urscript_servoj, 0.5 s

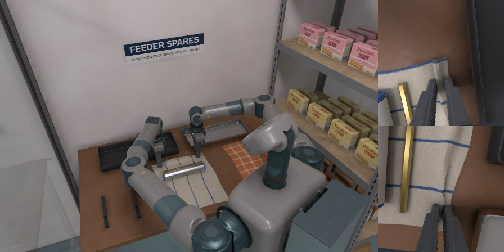R joints 90 38 -96 93 -91 84 -12, 654 -222 14, 1 0 -100, 92 -38 1, 9. L joints 86 2 -88 54 86 -89 -61, 737 -22 13, 0 0 -100, 92 -38 0, 15. Torso joints 657. Base. Camera -245 558 1024, 64 -52 -57, -65 -76 -4
servoj([1.5697, 0.6592, -1.6690, 1.6193, -1.5872, 1.4684, -0.2158]) # right
rq_move(238) # right
servoj([1.5020, 0.0401, -1.5406, 0.9465, 1.4941, -1.5465, -1.0588]) # left
rq_move(225) # left
set_torso([0.657])
set_base([0.000, 0.000, 0.0000])

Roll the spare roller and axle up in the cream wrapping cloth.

servoj([1.5780, 0.6642, -1.6621, 1.6215, -1.5725, 1.4779, -0.2229]) # right
rq_move(255) # right
servoj([1.5209, 0.0448, -1.5586, 0.9575, 1.5187, -1.5445, -1.0521]) # left
rq_move(244) # left
set_base([0.000, 0.000, 0.0001])
